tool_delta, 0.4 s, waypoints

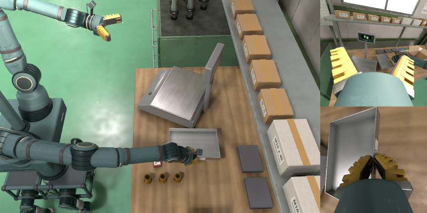R 144 1185 580, 57 78 26, 18 19 -97, 2. L -196 758 979, 96 7 -29, -29 3 -96, 87. Camera 1271, -1 80 59, 100 1 0

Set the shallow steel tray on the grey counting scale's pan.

R520485475519501501498 L500500500500500500501
